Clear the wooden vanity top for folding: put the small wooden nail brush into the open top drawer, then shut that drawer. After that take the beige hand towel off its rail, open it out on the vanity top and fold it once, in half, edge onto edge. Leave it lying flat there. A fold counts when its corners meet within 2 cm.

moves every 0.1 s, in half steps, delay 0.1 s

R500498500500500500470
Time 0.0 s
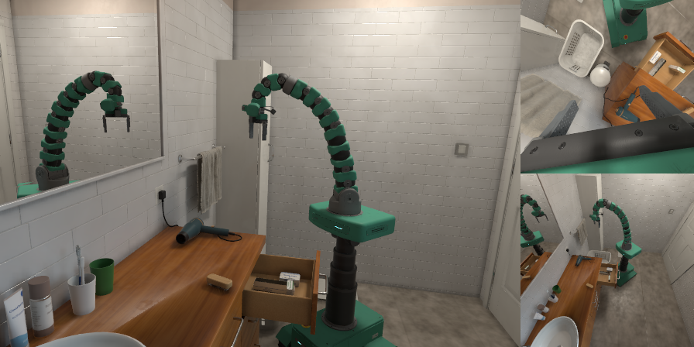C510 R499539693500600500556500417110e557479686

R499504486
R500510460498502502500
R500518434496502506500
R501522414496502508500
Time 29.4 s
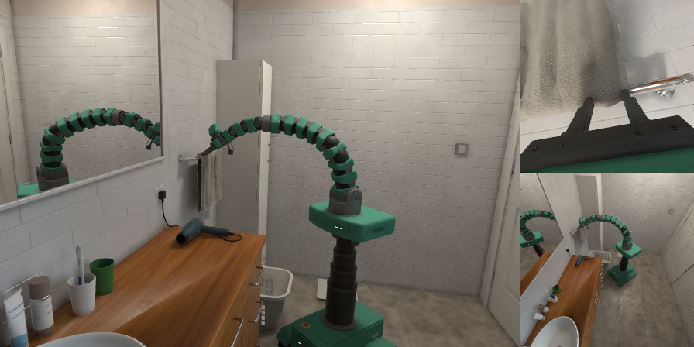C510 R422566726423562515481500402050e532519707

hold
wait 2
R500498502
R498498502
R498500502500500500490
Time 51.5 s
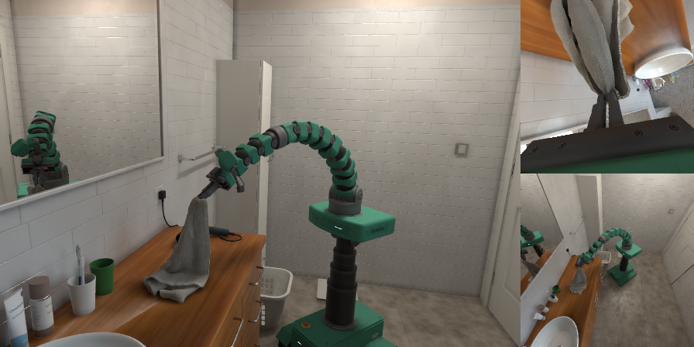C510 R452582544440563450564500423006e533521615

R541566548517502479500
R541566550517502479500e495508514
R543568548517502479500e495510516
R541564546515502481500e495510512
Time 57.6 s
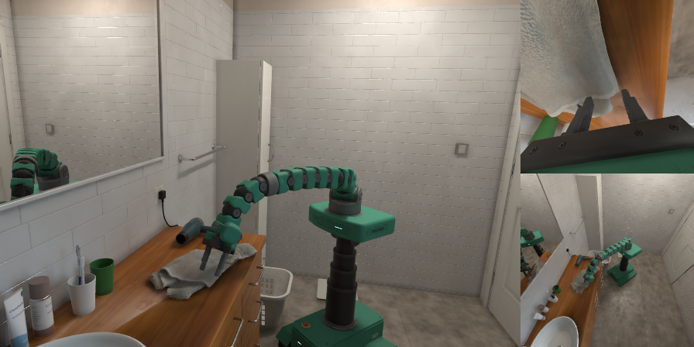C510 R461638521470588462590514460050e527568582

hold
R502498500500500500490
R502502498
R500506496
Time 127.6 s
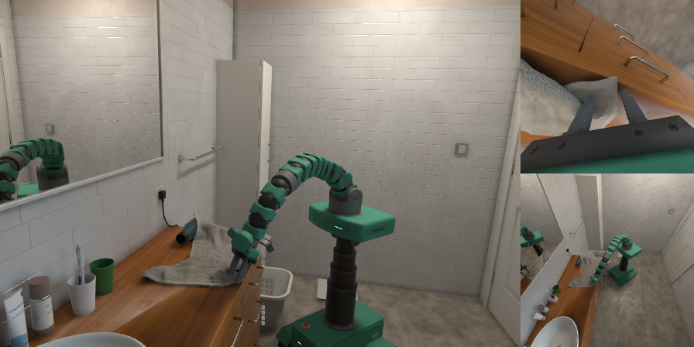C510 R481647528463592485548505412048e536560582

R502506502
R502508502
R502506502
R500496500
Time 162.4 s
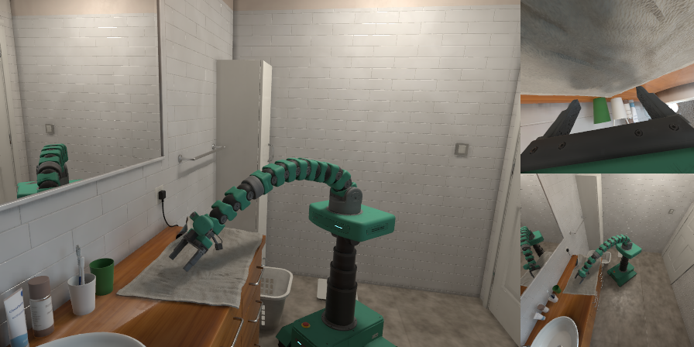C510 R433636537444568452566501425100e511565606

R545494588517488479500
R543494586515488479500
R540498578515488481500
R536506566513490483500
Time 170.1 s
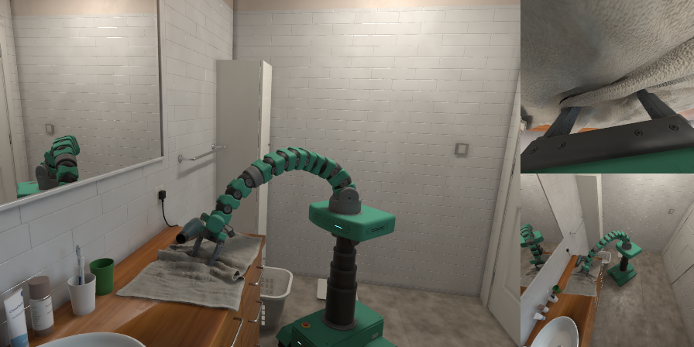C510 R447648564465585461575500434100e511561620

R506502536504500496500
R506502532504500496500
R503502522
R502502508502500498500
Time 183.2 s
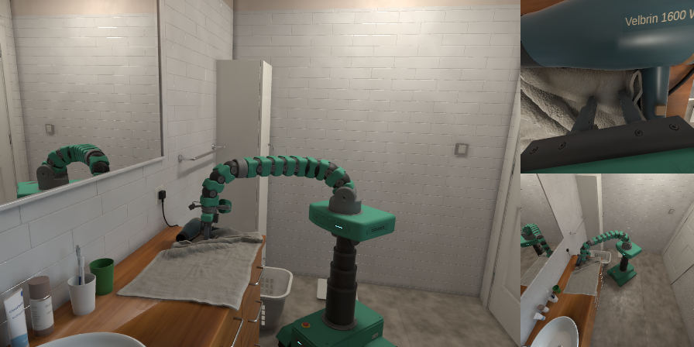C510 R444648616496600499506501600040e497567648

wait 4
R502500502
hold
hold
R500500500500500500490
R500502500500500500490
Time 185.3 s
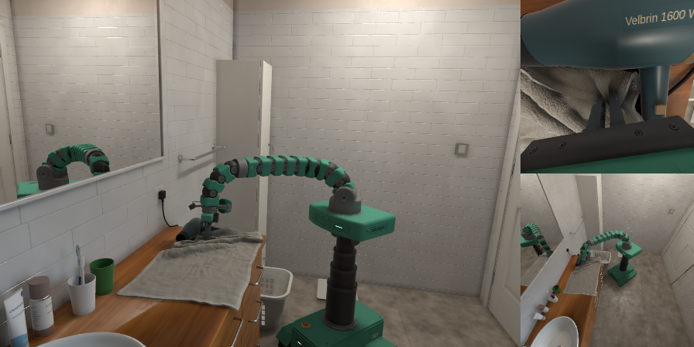C510 R445648616496600498506502600009e497567648

hold
R500478502500504500500
R498458504500508502500
R496444506500510504500
R494438504498512502500
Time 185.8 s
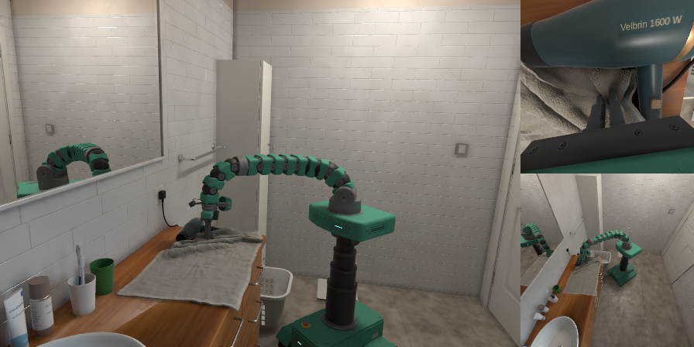C510 R444642617494600498510502599009e499561648

R488434509496520504500
R485436515496526506500
R485440517496528506500
R485448517494528504500
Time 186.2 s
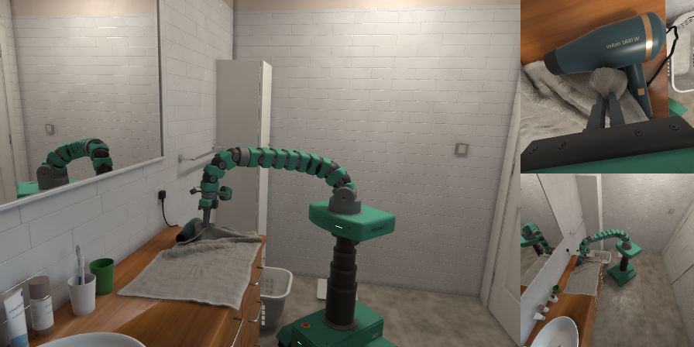C510 R442630619491600498523504597008e500554650

R487458517496524504500
R491468513496516504500
R496484504498508502500
hold
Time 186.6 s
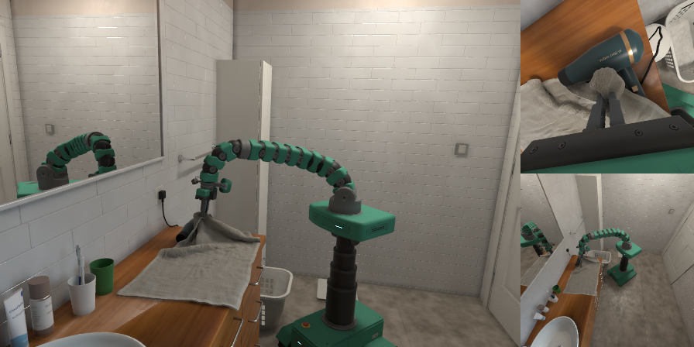C510 R439621622487599496540509591008e501547651

R500498500
hold
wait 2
R500498500500502500500
hold
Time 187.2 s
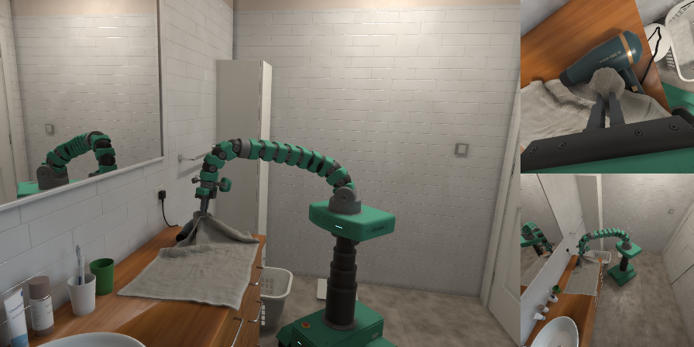C510 R439621622487599496540509591008e501547651

hold
R502496502
R502496504500500500509
R509494518
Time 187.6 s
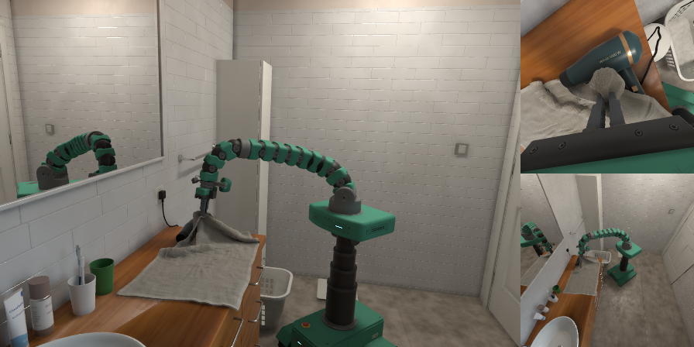C510 R439621622487599496540509591008e501547651

R518494535500502500500
R525492551500504500509
R525490557500504500500
R523494553500504500509
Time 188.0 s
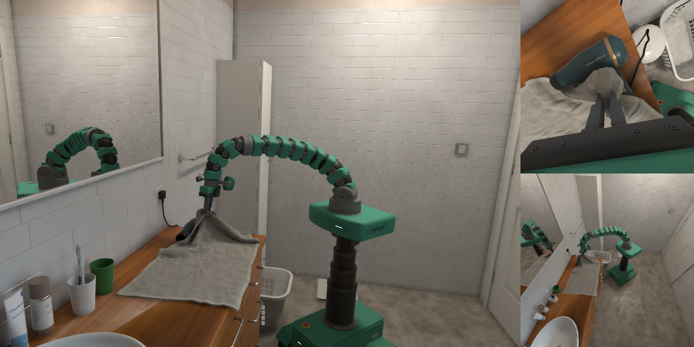C510 R443620632486599496542509590011e507540655

R525496549502504500500
R520498545502504500509
R518500543
R516504541500502498509
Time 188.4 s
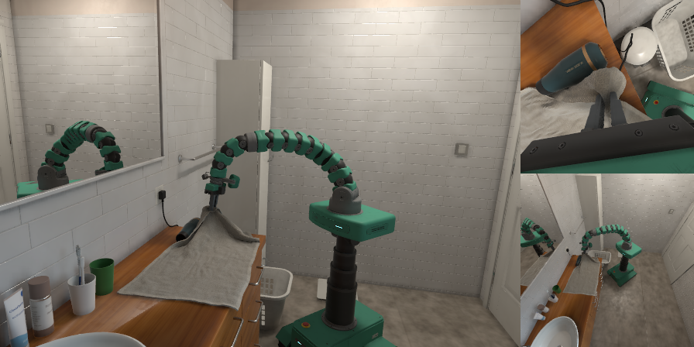C510 R447621641486599497545509589012e511536656

R516502537500504500500
R514504537502504500500
R512502533
R509500522
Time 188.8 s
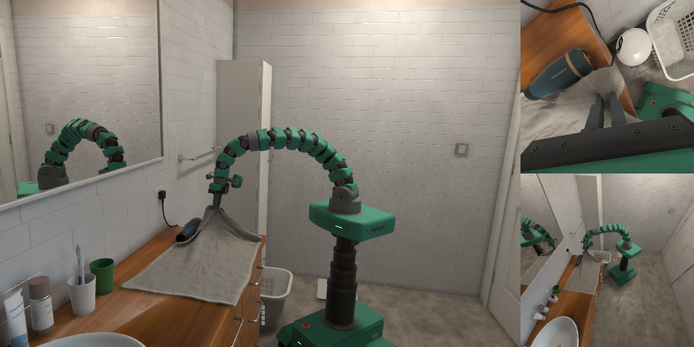C510 R450622649486599498546508588012e515534657

hold
hold
hold
hold
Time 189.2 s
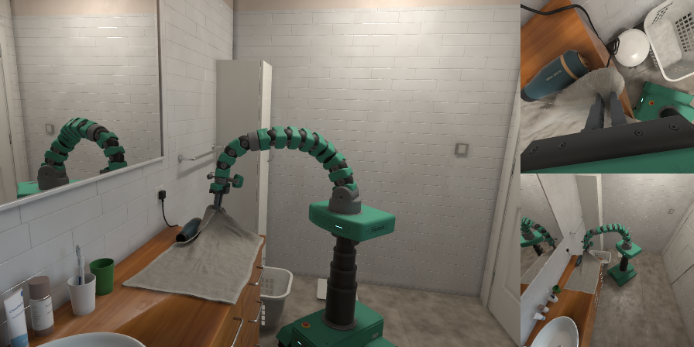C510 R451622651486599498547508588012e515533658

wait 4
R499486490498508500490
R497474478496516502500
R492462468494524504500
R490454460490530505500
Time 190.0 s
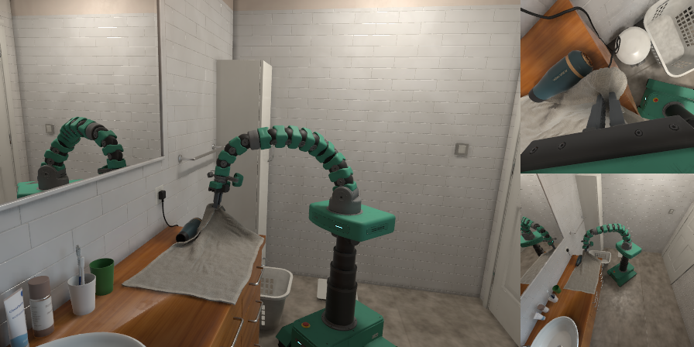C510 R450617647484599497556511582008e516530656

R492452456490532505500
R490450457490532505500
R490450457490534505500
R490454455488534505500
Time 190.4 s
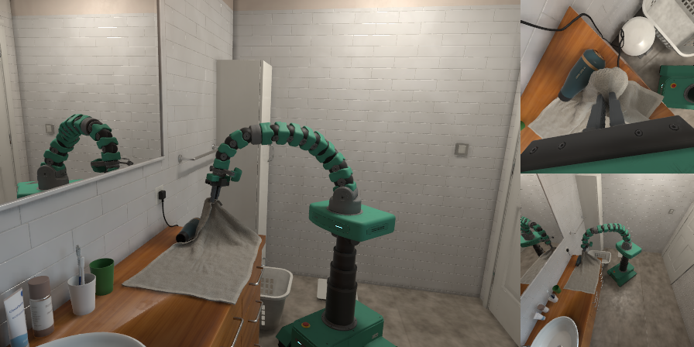C510 R448607637480598495574518565008e517526652

R489458451488532505500
R487462451486532505500
R489468451486532505500
R489472451486532505500
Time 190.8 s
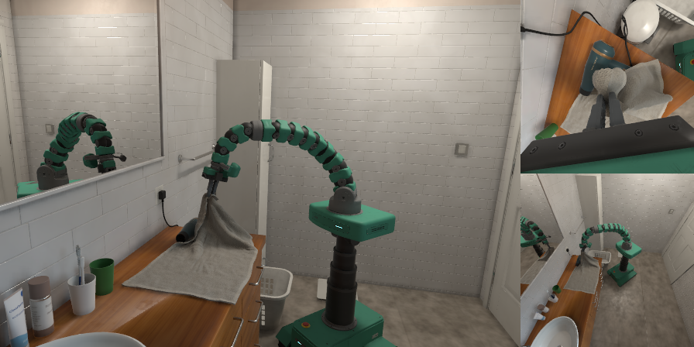C510 R445599626475596492587526542008e518523648

R489474447484530503500
R489478445484530503500
R489482445484530503500
R489486445482532503500
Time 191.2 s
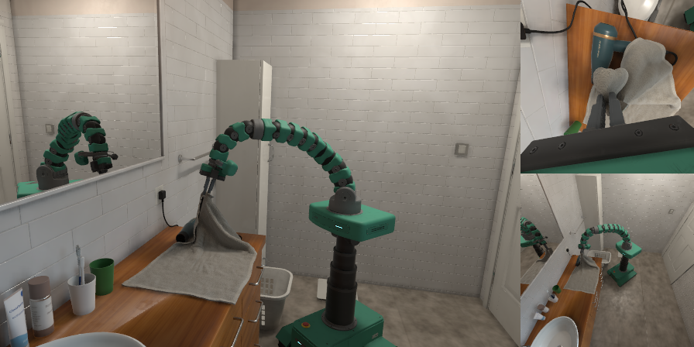C510 R443595615471595488593531521008e517523645

R487486447482532503500
R489486445484530503500
R487486445482530503500
R487486443480530505500
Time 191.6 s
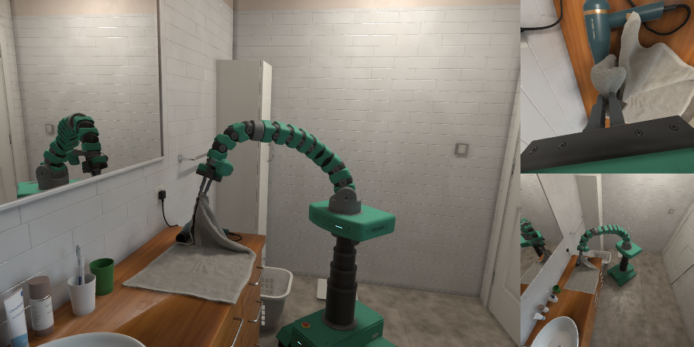C510 R440593603466593484594533495008e516524640

R485492443480530503500
R487498441480528503500
R485504441480528503500
R487506441478528501500
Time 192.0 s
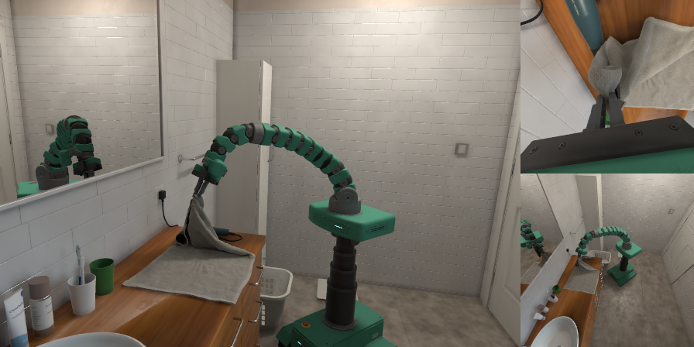C510 R436593588459589478588532466008e514528632

R483512443476526501500
R483518443476526501500
R485524441476524501500
R485526441474524501500
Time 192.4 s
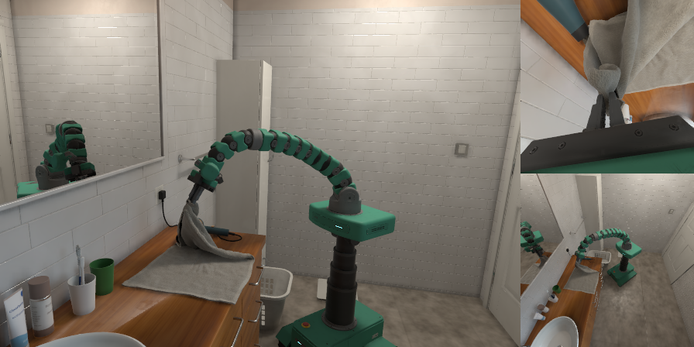C510 R432596576455585473581525447008e512533628

R483522443474524501500
R483524445474524501500
R483528443474526501500
R483528443474526501500
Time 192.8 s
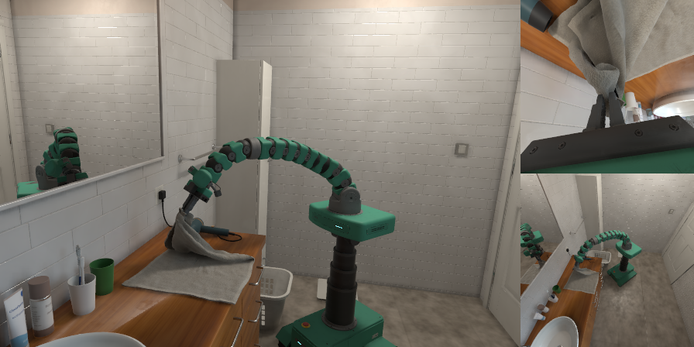C510 R428603562449578465568512427008e510543619

R481530443474524503500
R483536445474522501500
R485542449476520501500
R486542455478518501500
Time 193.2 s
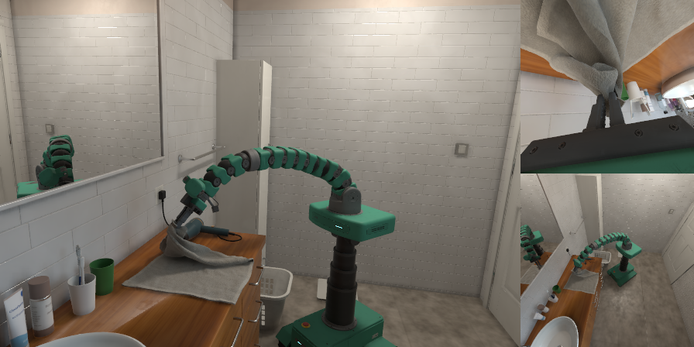C510 R424610550443572461556499417008e508550613

R488544455478516499500
R486548459476516499500
R486552459476514501500
R488552459478514501500
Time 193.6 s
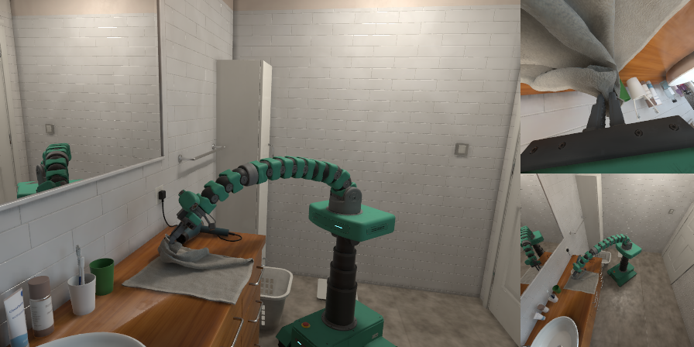C510 R420621540439566456545484412008e507563607

R486556463480512499500
R488550469482510499500
R491548478486508501500
R495538482488506503500
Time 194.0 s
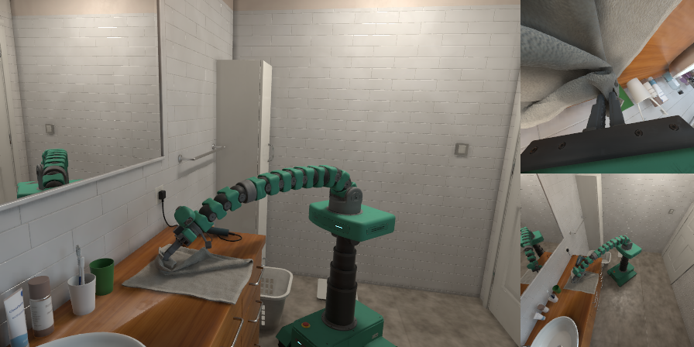C510 R417634531435560453537470412008e505582600

R498536492492504500500
R498534494496504498500
R500518496498502500500
R502508500
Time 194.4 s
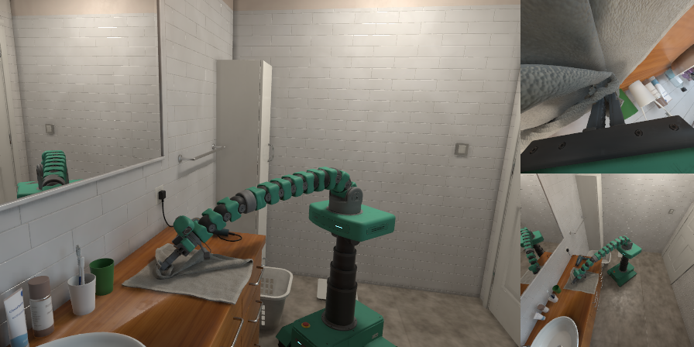C510 R416640530434557452535466412008e506589598

hold
R500504500
hold
hold
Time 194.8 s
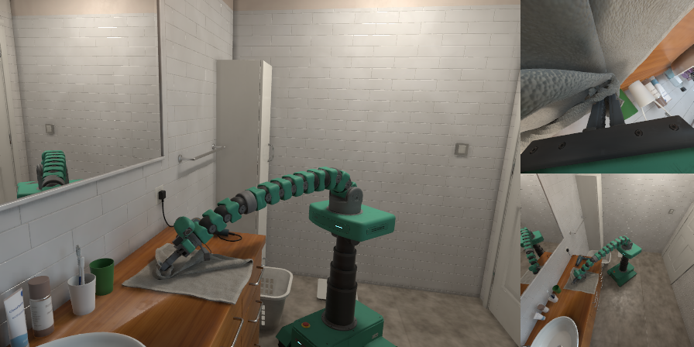C510 R417640530434557452535467413008e506589598

hold
R500502500500500498524
R502498502
R506484506
R513468513
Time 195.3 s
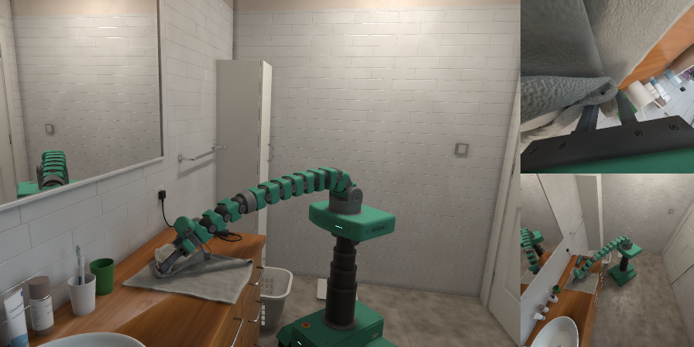C510 R417640530434557451535466413031e506588598

R517458515
R521456517502500498508
R521452519506496500500
R527460525512492499500
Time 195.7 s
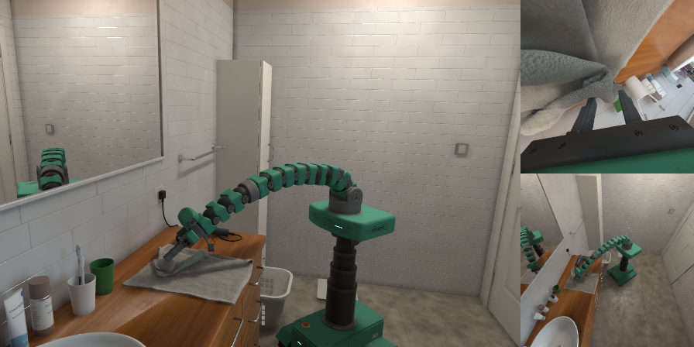C510 R421632533434558452535467412040e508575600

R532460530518488499500
R536468540524486499500
R534464542526484501500
R538470542528482498500
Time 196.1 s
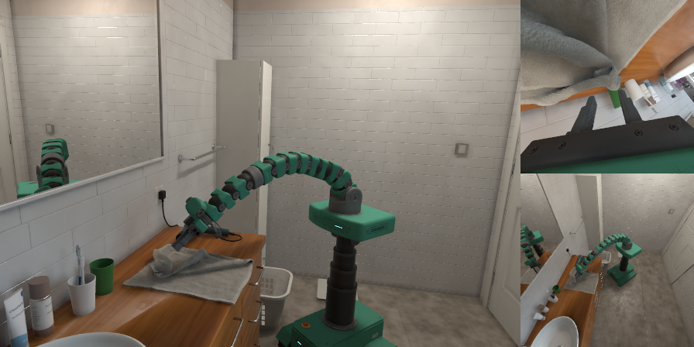C510 R428624541438564455543480412040e511561604

R536470542526484499500e521454525
R534470538524484499500
R528476531520486497500
R521480519514490497500
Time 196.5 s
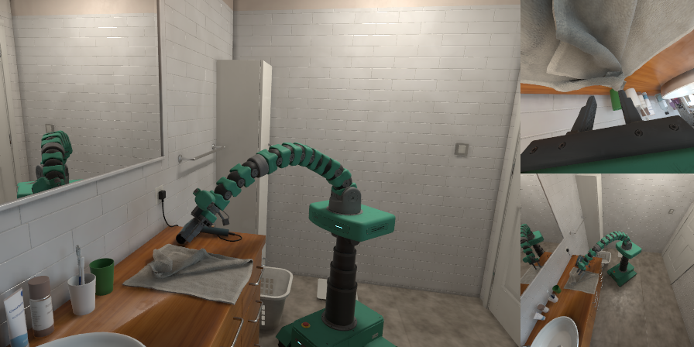C510 R435618551443573462554498416040e517548610

R511490509508496500500
hold
hold
hold
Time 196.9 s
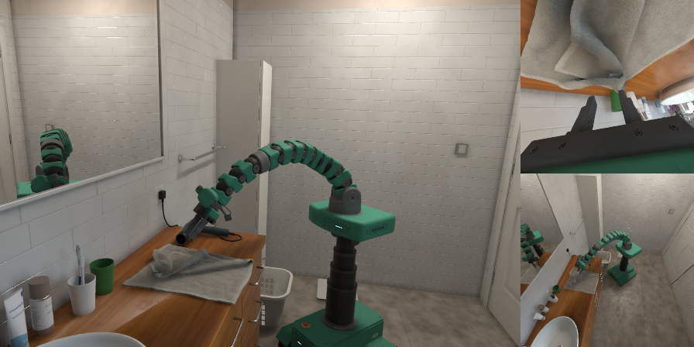C510 R437618552444574463555500417040e518546610

R488510509502502496500
R473526519504506492500
R457544528505508490500
R448552535507510490500
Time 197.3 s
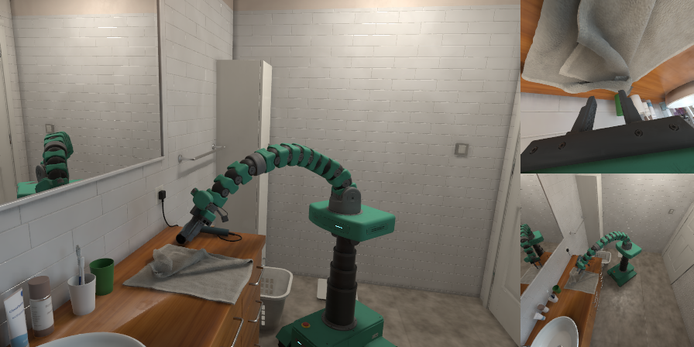C510 R431623555447578467552500415040e511552612

R442558541507512488500
R448554539507512490500
R458542534506510492500e466560496
R473530521504508494500e477546489
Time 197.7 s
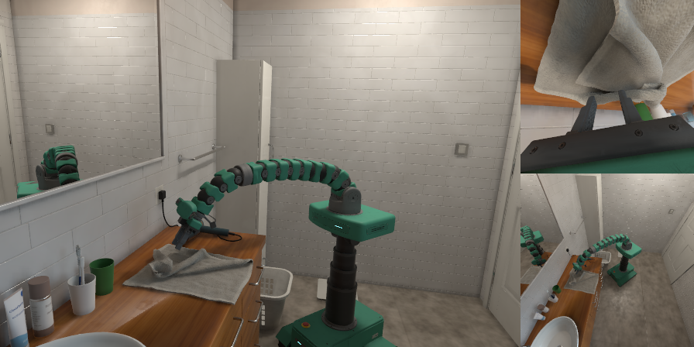C510 R420636563452584475545500411040e500569613

R489512511e492528498
Re498510502
R502492500
hold
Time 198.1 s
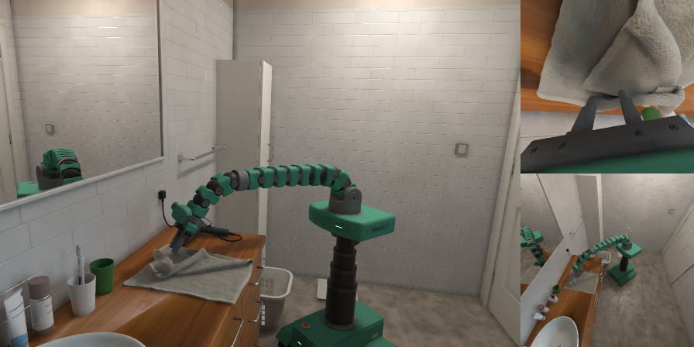C510 R418638564452585477544500410040e499573613

hold
hold
R502494500
hold
R500494500
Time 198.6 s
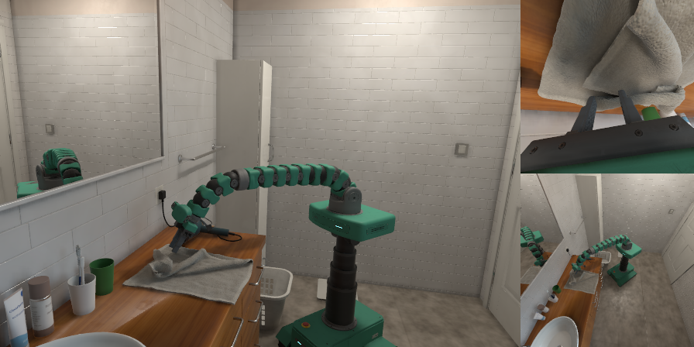C510 R418637564452585477544500410040e499572613

hold
hold
hold
R502498502500500500496
R502504502
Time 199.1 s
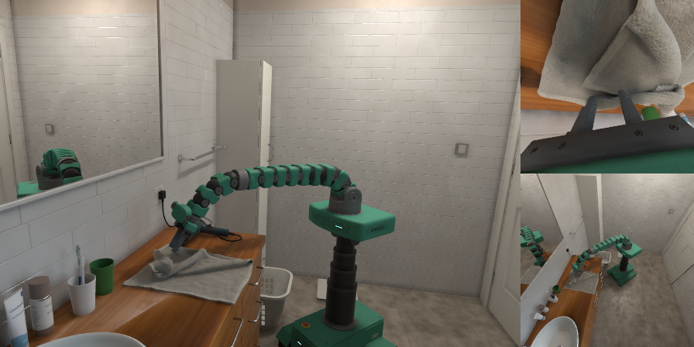C510 R418637564452585477544500410040e499573613

R500506502
R500508502
R500506504
R500506504
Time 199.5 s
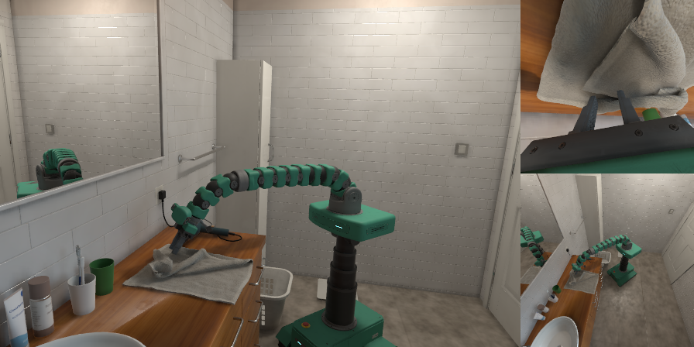C510 R418640565452585477544500410036e499574613

R500506502
R500508502
R500508502
R500506502
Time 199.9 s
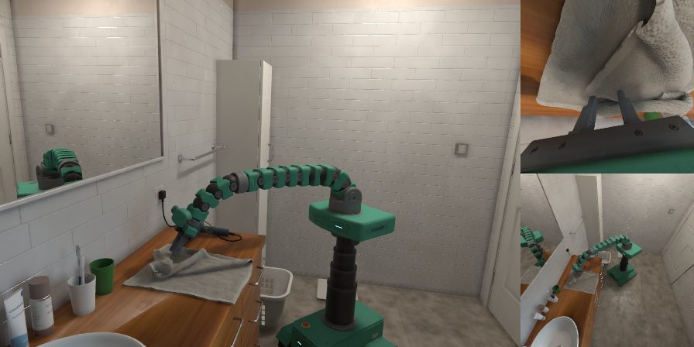C510 R418642565452585477544500410036e498575613

R500506500
R502508500
R502508500
R502506502
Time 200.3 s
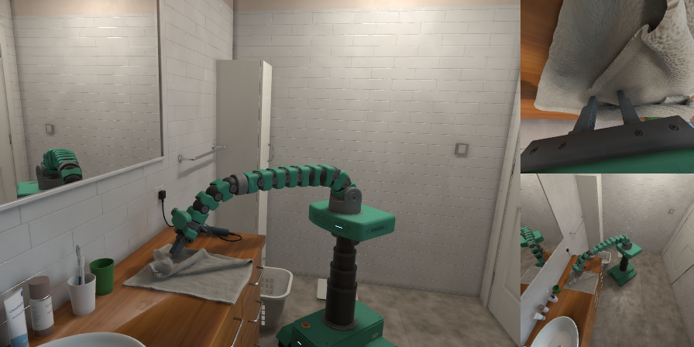C510 R418645565452585477544500410036e498577613

R500508502
R502510502
R502510500
R500494502
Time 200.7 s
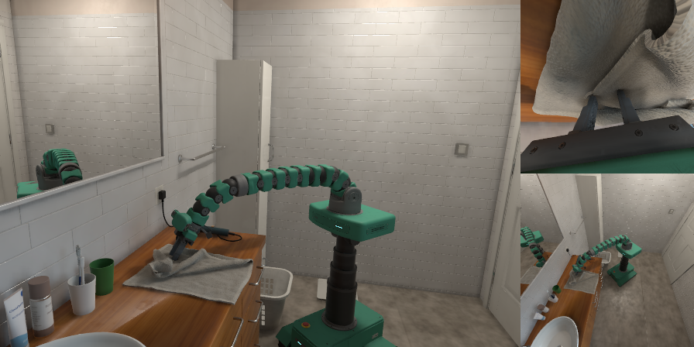C510 R418646565452585477544500410036e498577613

hold
hold
R502500500
hold
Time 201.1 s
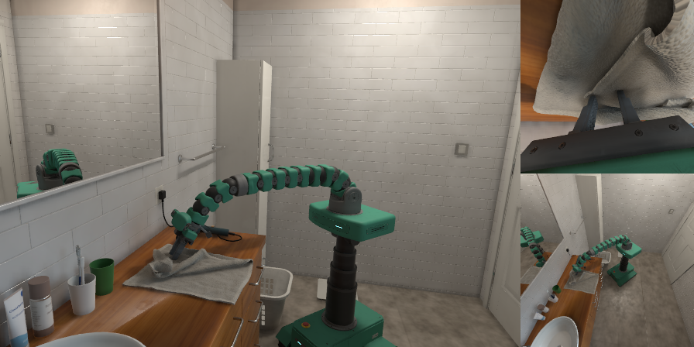C510 R418646565452585477544500410036e498577613

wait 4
R502500500
R502500500500500500490
R502498500500500500490
R502498502500500500490
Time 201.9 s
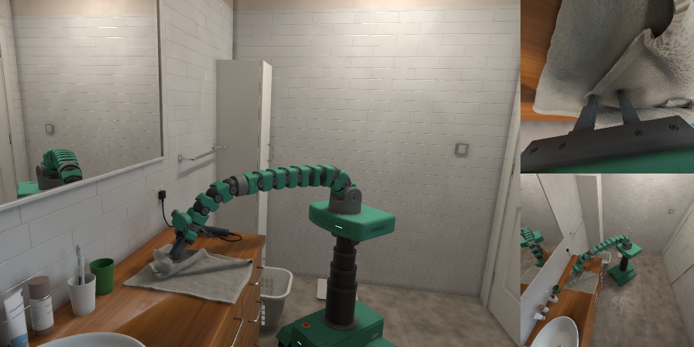C510 R418646565452585477544500410036e498577613

R502500502500500500490
R500500502500500500490
R500498500500500498490
R500498500500500498491
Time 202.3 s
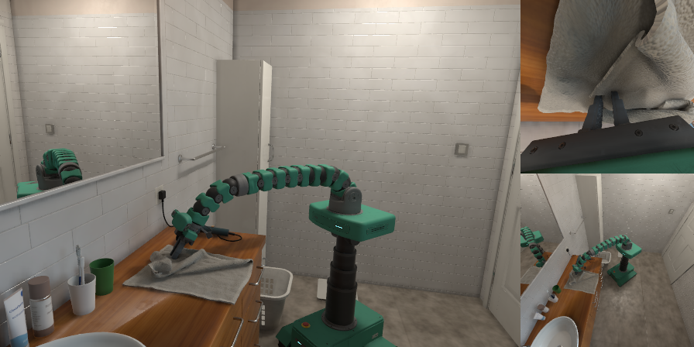C510 R418646565452585477544500410016e498577613

R500500500500500500492
R500500500500500502495
R500498500500500500495
hold
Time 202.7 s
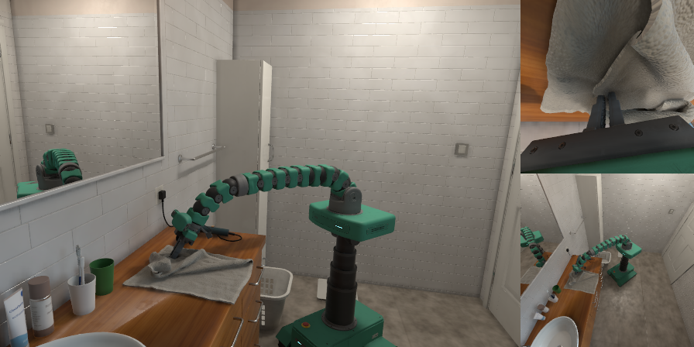C510 R418646565452585477544500410008e498577613

hold
hold
R506482500
R512468495
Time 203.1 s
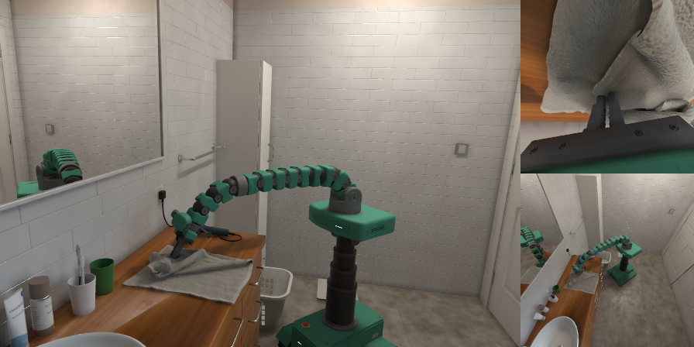C510 R418645565452585477544500410007e498576613

R520460493
R526462491500498500500
R537458484500496500500
R545458480500494500500
